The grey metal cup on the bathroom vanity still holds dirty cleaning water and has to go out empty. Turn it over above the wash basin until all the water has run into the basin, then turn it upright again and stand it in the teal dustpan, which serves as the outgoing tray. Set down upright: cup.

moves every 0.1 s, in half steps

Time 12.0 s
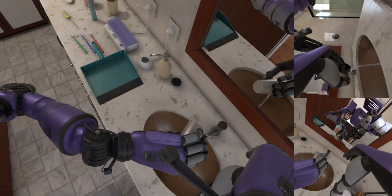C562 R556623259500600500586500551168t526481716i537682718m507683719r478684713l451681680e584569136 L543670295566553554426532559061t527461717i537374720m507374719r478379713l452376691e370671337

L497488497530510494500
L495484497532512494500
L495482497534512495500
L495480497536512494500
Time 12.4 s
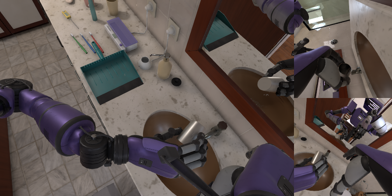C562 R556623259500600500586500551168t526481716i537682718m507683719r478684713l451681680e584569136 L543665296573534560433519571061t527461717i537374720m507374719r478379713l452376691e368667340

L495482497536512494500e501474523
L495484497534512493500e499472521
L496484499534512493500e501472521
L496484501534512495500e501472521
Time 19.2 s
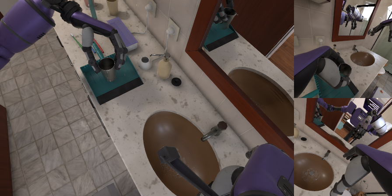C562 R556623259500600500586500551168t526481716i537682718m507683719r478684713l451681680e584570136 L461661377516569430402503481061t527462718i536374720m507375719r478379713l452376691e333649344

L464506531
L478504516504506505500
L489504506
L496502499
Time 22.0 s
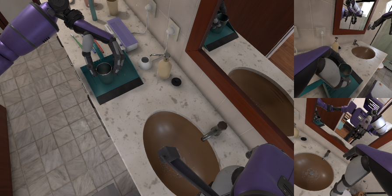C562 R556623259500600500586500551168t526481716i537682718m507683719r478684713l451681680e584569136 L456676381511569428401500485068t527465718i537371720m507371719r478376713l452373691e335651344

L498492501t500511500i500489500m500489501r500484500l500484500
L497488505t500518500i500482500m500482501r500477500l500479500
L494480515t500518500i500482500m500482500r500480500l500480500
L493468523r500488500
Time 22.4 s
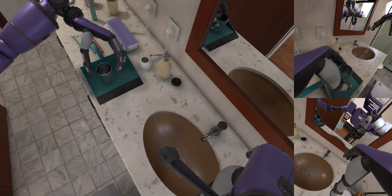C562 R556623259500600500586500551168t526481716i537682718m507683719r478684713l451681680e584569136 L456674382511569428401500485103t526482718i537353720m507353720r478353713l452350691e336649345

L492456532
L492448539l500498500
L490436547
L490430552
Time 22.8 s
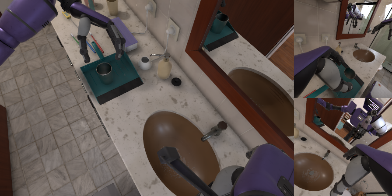C562 R556623259500600500586500551168t526481716i537682718m507683719r478684713l451681680e584569136 L455661393510568428401500485112t526487718i537349720m507349719r478349713l452344691e340643351

L488432548
L490442539
L492458528
L494474515
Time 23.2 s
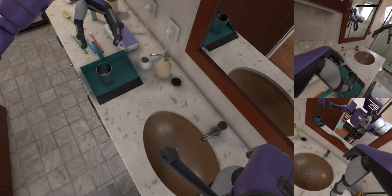C562 R556623259500600500586500551168t526481716i537682718m507683719r478684713l451681680e584569136 L453650401510569428401499485112t526487718i537349720m507349719r478348713l452345691e346634357

L495490504
hold
hold
hold
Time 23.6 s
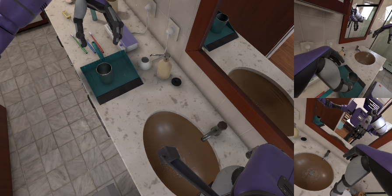C562 R556623259500600500586500551168t526481716i537682718m507683719r478684713l451681680e584569136 L453649402511569428401500485112t526487718i537349720m507349719r478348713l452345691e346633357

hold
hold
hold
hold
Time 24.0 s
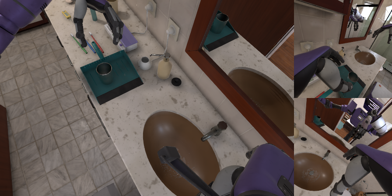C562 R556623259500600500586500551168t526481716i537682718m507683719r478684713l451681680e584569136 L453649402511569428401500485112t526487718i537349720m507349719r478348713l452345691e346633357

hold
hold
hold
hold
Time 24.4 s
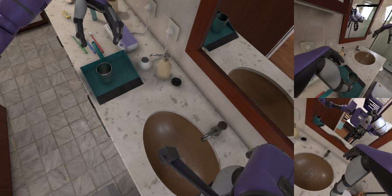C562 R556623259500600500586500551168t526481716i537682718m507683719r478684713l451681680e584569136 L453649402511569428401500485112t526487718i537349720m507349719r478348713l452345691e346633357

hold
hold
hold
hold
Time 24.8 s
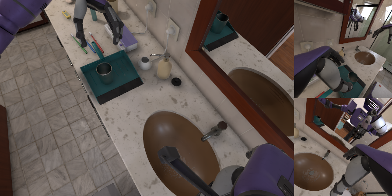C562 R556623259500600500586500551168t526481716i537682718m507683719r478684713l451681680e584569136 L453649402511569428401500485112t526487718i537349720m507349719r478348713l452345691e346633357

done
